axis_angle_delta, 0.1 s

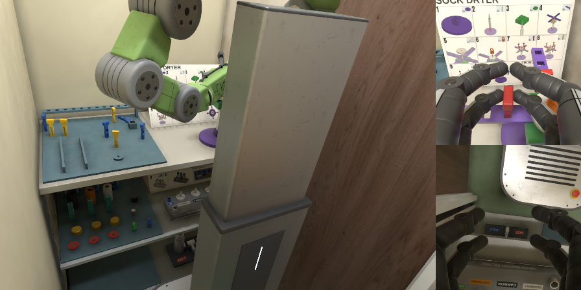R 215 -186 665, -21 0 -98, -17 99 3, 50, tips 18 -33 147, 18 33 147, -18 33 147, -18 -33 147. L 472 -135 1121, 88 -6 -46, -7 -100 -1, 1, tips 19 8 144, 18 -8 145, -18 -12 147, -18 12 147. Base. Camera -535 403 1469, 74 -46 -49, -46 -88 13

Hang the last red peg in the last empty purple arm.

right position: 0.0 0.0 0.0; gripper: 5.0; index: 0.0 0.0 0.0; middle: 0.0 0.0 0.0; ring: 0.0 -0.1 0.0
left position: 0.3 -0.1 -0.1; rotation: 0.04 1.00 0.00 11.1; gripper: 0.0; thumb: 0.0 -0.5 -0.1; index: 0.0 0.7 -0.3; middle: 0.0 1.1 -0.5; ring: 0.0 -1.2 -0.5
base: 0.0 0.0 0.0
